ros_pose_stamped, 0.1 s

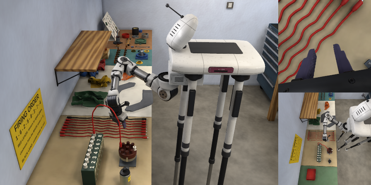R 529 130 116, -18 -25 -95, -83 56 1, 36. Base. Camera 344 1630 1202, 4 -87 -49, -100 -5 0
pose: {position: {x: 0.5293, y: 0.1299, z: 0.1161}, orientation: {x: 0.466, y: -0.871, z: 0.068, w: 0.138}}
gripper: {position: 0.0358}
base: {forward: 0.0000, left: 0.0000, turn_left: 0.000}

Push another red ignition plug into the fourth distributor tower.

pose: {position: {x: 0.4813, y: 0.1214, z: 0.1033}, orientation: {x: 0.344, y: -0.911, z: 0.073, w: 0.214}}
base: {forward: -0.0001, left: 0.0000, turn_left: 0.000}
